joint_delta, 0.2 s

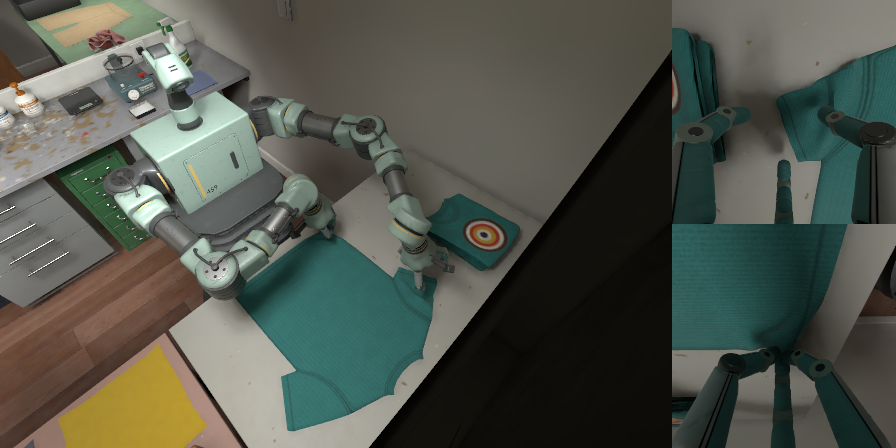R joints 83 -1 -85 106 -129 94 108, 361 170 35, 0 32 -95, -87 47 16, 0, tips 0 -12 146, 3 3 148, -6 1 149. L joints 100 20 -110 57 -122 101 -52, 671 244 58, 13 27 -95, 55 -82 -15, 85, tips 0 51 147, 44 -25 147, -44 -25 146. Torso joints 248. Base. Camera 896 -237 901, -48 39 -78, 69 72 -6

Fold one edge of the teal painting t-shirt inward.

R500500500500500500500551t500530478i461476458m541479457 L503513505518512466415501t500500500i500500500m499499500 B500500500
